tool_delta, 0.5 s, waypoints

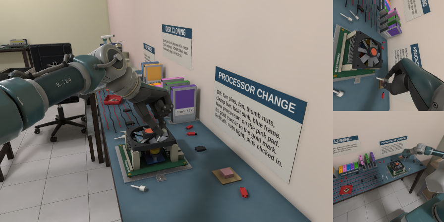R -16 280 557, 45 88 -18, 37 0 93, 2, tips 16 34 124, 16 57 125, 6 44 66, -10 42 59, -21 40 53. Base. Camera 429, 0 38 92, 100 1 0

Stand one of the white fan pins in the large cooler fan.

R504564505500444499499t501509498i501493498m500500498r500501498l500501498 B500500500
